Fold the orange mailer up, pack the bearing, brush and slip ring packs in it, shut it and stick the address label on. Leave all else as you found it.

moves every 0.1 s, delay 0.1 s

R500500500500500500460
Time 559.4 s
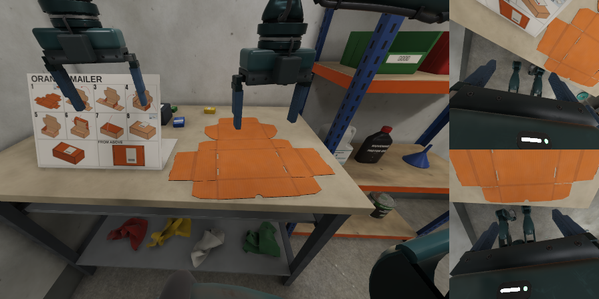C537 R521538323499600500597500524110e591496296 L444533330500600500597500523110e408491265

R503500501498503500460
R507499501496509500460
R512498502493516501460
R516497504491522501460
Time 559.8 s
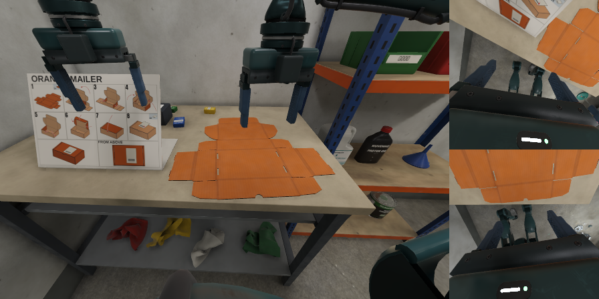C537 R524538323499600495599502512082e593497296 L444533330500600500597500523110e408491265

R518497505489526501463
R519498505489528502500e512505495
R520498505489528502500e514505493
R520498505490528502500e514506493
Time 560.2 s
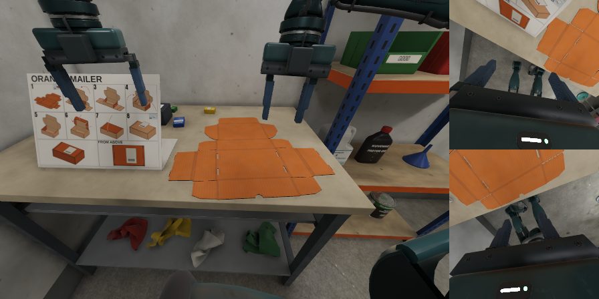C537 R532537325491598481596503472046e598500294 L444533330500600500597500523110e408491265

R520499506490528502500
R520499507491527502500
R521498508491527501500
R522496508490527502500
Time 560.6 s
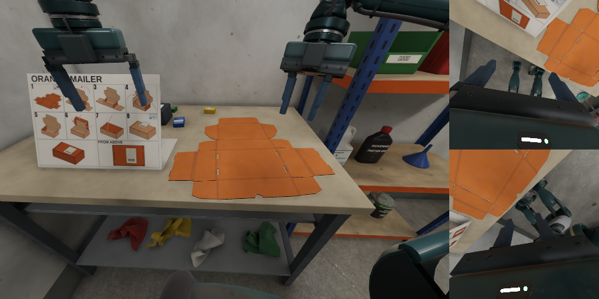C537 R539536328480595474580500440045e603503292 L444533330500600500597500523110e407491265

R519496507491524502500e512506492
R515497506493519501500
R508498503496511501500
hold
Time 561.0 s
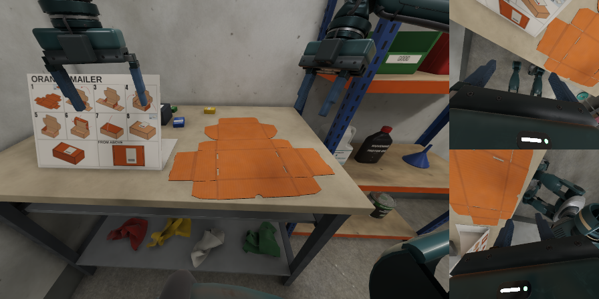C537 R547535331469591471557493418045e608506289 L444533330500600500597500523110e408491265

R501500500500501500500
R500500500
hold
R500498500 L500498500
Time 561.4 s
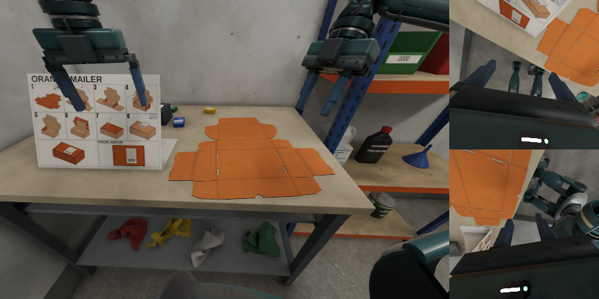C537 R547535331468590471556493417045e609506289 L444533330500600500597500523110e407491265

R500492500e499491500 L500492500e500493500
R500485500e499483500 L500484500e500484500
R500478500e499478501 L500478500e500478500
R500473500e498476501 L500473500e502477500
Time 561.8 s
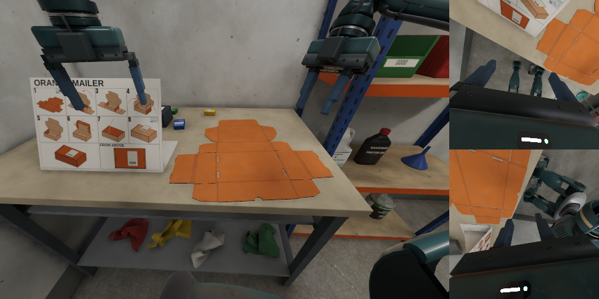C537 R547534331468590471556493417045e608506289 L443532330500600500597500523110e408491265

R500475500e498477501 L500475500e501478500
R500477500e499478501 L500477500e501479500
R500479500e500479501 L500480500e500479500
R500480500e500479500 L500480500e500479500
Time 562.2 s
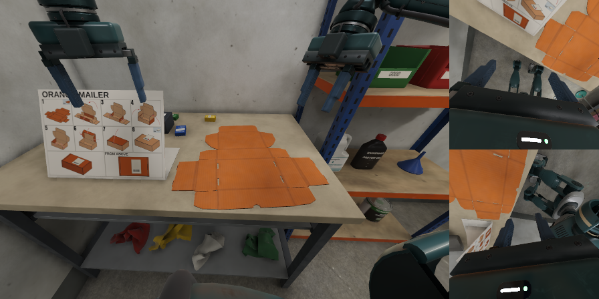C537 R547533331469590471556493417045e608507289 L444531330500600500597500523110e408492265

R500480500e500479500 L500480500e499479500
R500479500e500479501 L500479500e499479500
R500479500e500478501 L500479500e500478500
R500482500e500479500 L500481500e499479500
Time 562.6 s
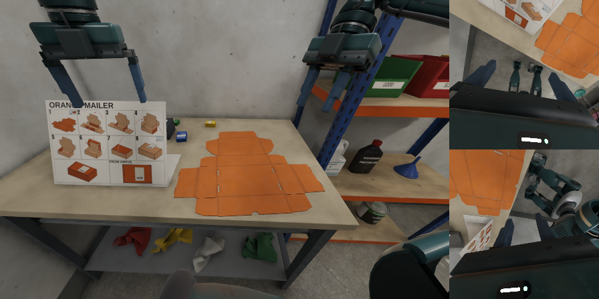C537 R547533331469590471556493417045e608506289 L444531330500600500597500523110e408491265

R500487500e501482500 L500486500e498482500
R500494500 Le498490500
hold
hold
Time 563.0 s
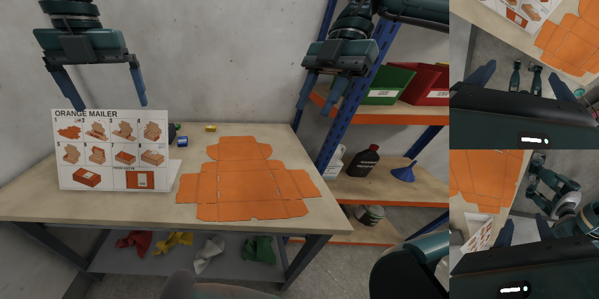C537 R547535331468590471556493417045e609506289 L444533330500600500597500523110e407491265

hold
hold
hold
B503502506
B509507516
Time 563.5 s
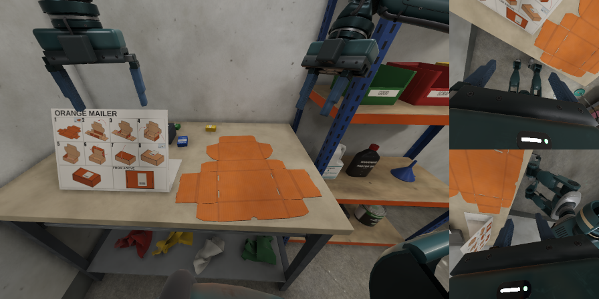C537 R547535331468590471556493417045e609506289 L444533330500600500597500523110e408491265

B516513529
B523518540
B529522550
B533526559
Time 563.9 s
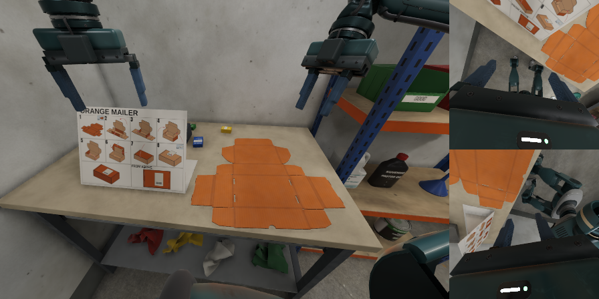C537 R547535331468590471556493417045e608506289 L443533330500600500597500523110e407491265

B537530567
B540533574
B542536578
B543537580
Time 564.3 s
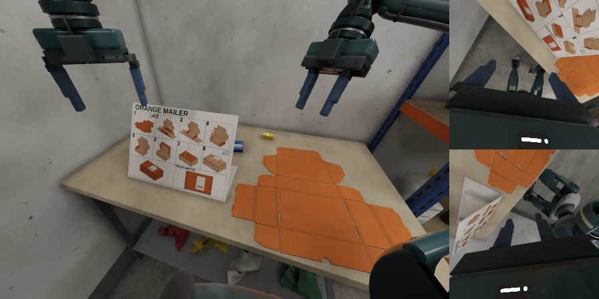C537 R547535331468590471556493417045e612506284 L444533330500600500597500523110e411491265

B543537580
B543536579
B541534576
B538532571
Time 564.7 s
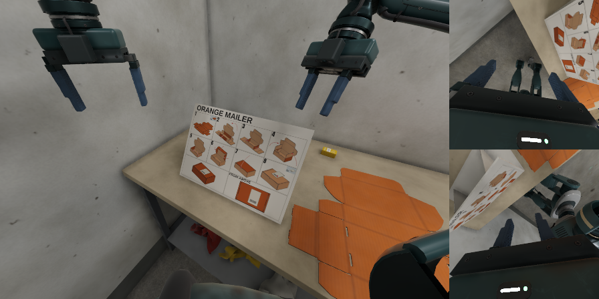C537 R547535331469590471556493417045e609506289 L444533330500600500597500523110e408491264

R500499499500500500500 B535529565
B531525557
B526520547
B520516536
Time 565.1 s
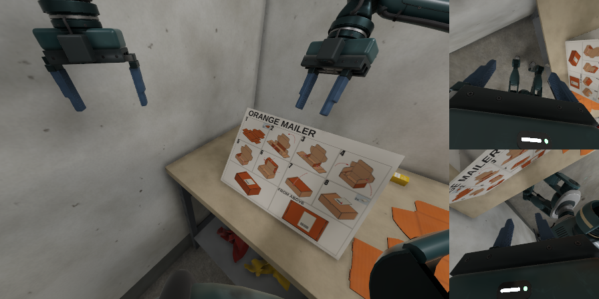C537 R547535331469590471556493417045e611506286 L444533330500600500597500523110e410491265

B514511525
B507505513
hold
hold
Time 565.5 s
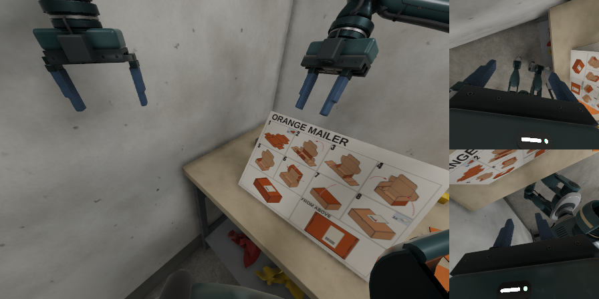C537 R547535331469590471556493417045e608506289 L444533330500600500597500523110e408491265

hold
hold
hold
hold
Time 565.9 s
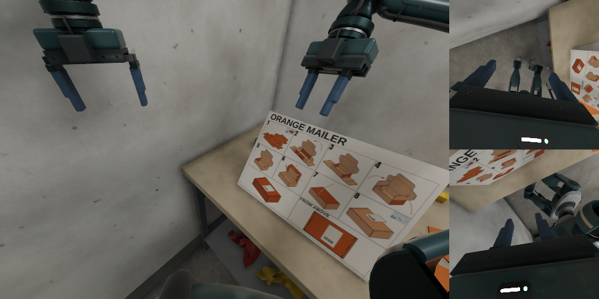C537 R547535331469590471556493417045e608506289 L444533330500600500597500523110e408491265

R501500500500501500500
R504501501498505501500
R508501502496511501500
R513502503493519502500
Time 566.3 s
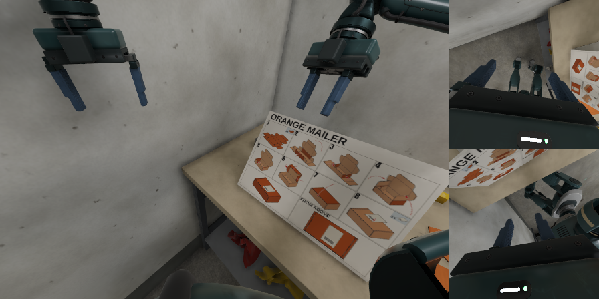C537 R549535331466589471549491414045e610507288 L444533330500600500597500523110e408491265

R516502503492524502500e517518491
R518503504491527503500
R519503505491527503500
R518504505491527502500e516521489
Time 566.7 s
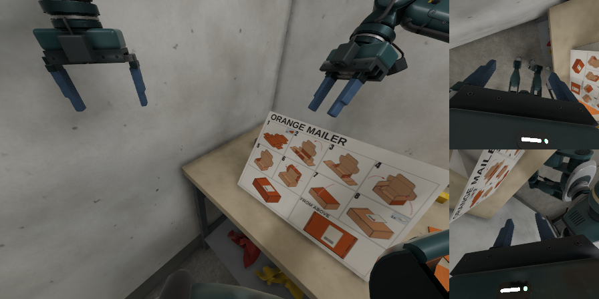C537 R555536333453585475520482404045e615513285 L444533330500600500597500523110e407491265

R518504505491527502500
R520506506490527502500
R523507508490527503500
R526509509491527503500
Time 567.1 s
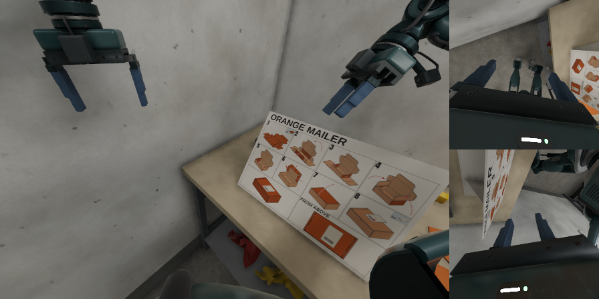C537 R563538335442580484482469407045e622522280 L444533330500600500597500523110e407491265

R529511510491527502500
R531514511491527502500
R530514512491526502500
R524512510493521502500
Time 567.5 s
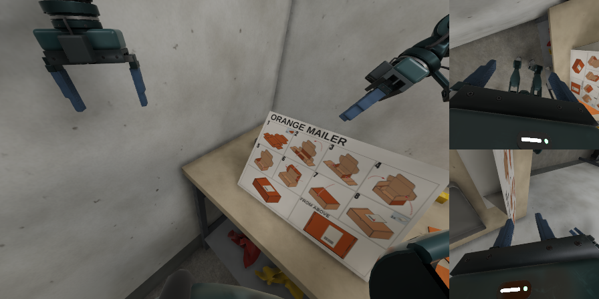C537 R577544340435576500447454429045e627533273 L444533330500600500597500523110e407491265

R517509507495515501500
R509505504497508501500
hold
hold
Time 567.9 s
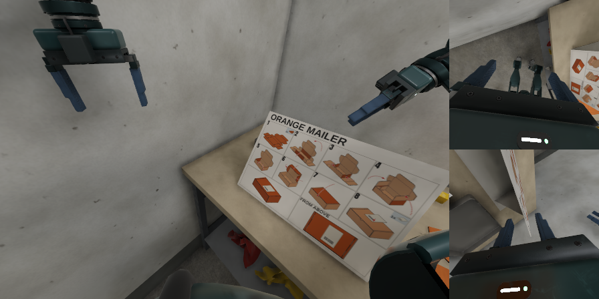C537 R582546342434575506438450439045e628536271 L444533330500600500597500523110e407491265

hold
R497504499500500499500
R494509498500501499500
R490516498
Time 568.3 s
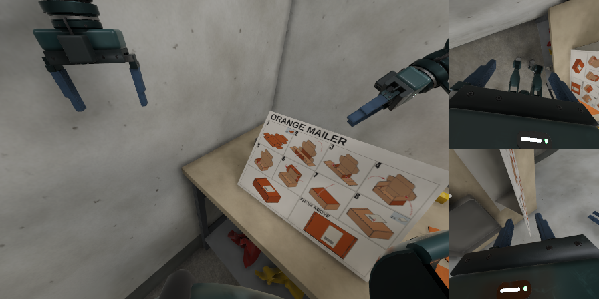C537 R581548342435575506438450440045e629537270 L444533330500600500597500523110e407491265

R488520498500502500500
R486522497
R486520497
R489517498
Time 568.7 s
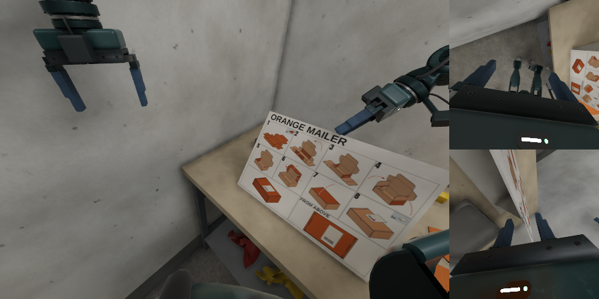C537 R576557341435575507436450441045e629541268 L444533330500600500597500523110e407491265

R492512498
R496507499
hold
R500500500
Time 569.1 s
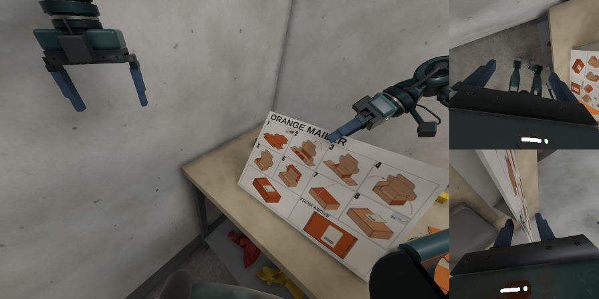C537 R574560340435575507436451441045e630542268 L444533330500600500597500523110e407491265

R500499500500500501460
R500499500500500501460
R500500500500500500460
R500500500500500500466
